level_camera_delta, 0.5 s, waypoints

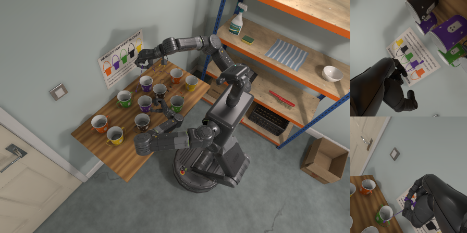R -139 845 838, -31 95 1, -95 -31 2, 0, tips 18 36 106, 19 54 108, 6 45 62, -10 43 56, -22 42 51. L -94 1106 759, -99 0 12, -12 -1 -99, 22, tips 16 -21 106, 17 -73 108, 7 -43 74, -10 -40 66, -21 -39 60. Base. Camera 2143, 6 85 52, 100 -7 0

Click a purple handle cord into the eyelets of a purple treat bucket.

R500499502500500500501t502514492i503486490m500500500r500500500l500500500 L500499501t500500500i500501499m500500500r500500500l500500500 B500500500
